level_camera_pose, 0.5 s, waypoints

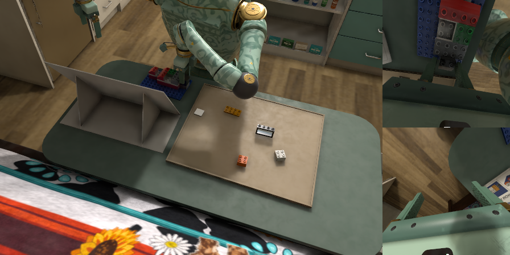R -393 774 1168, 0 100 0, 64 0 -77, 110. L -9 898 1017, -1 100 0, 40 0 92, 42. Base. Camera 957, 2 77 64, 100 -2 0
R402694542500600500564500423110 L498724504499600500540500592042 B500500500

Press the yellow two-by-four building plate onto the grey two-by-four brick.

L500716501499600500529500596080
